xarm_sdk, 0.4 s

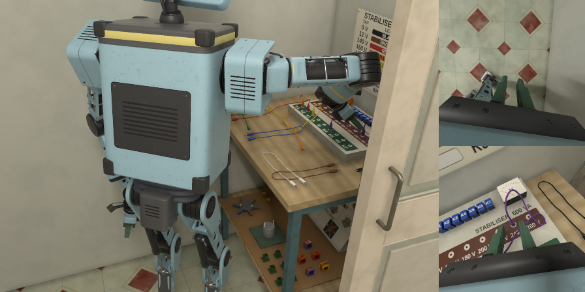R 465 -556 910, 27 -63 -73, -91 -41 1, 30. L 35 288 474, -15 21 -97, 88 47 -4, 20. Base. Camera -1054 -537 1682, 80 30 -52, 34 -94 -2
right.set_servo_cartesian([465.4, -556.1, 910.5, 179.2, -43.2, -65.5])
right.set_gripper_position(228)
left.set_servo_cartesian([34.5, 288.2, 473.7, -177.8, -14.9, 117.3])
left.set_gripper_position(157)
base.move(0.0, 0.0, 0.0)

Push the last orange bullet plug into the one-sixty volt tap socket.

right.set_servo_cartesian([450.5, -516.5, 960.9, 179.3, -30.0, -56.1])
right.set_gripper_position(307)
left.set_servo_cartesian([33.8, 288.3, 473.5, -177.7, -14.9, 117.3])
base.move(0.1, 0.0, 0.0)
